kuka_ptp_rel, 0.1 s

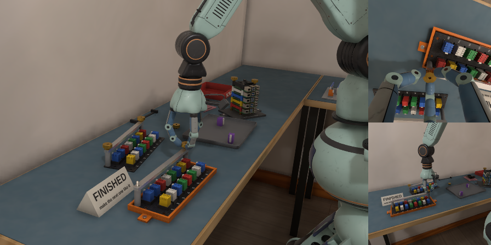R joints -34 29 113 -8 31 -37, 360 255 74, 1 1 -100, 22 97 1, 19, tips 0 -17 147, 15 8 146, -15 10 146. Torso joints 275. Base. Camera -42 1105 465, 41 -85 -34, -89 -45 5

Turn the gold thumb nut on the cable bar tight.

PTP_REL {A1 -0.18, A2 0.30, A3 -0.62, A4 -0.48, A5 0.89, A6 13.25}
GRIP(3.7)
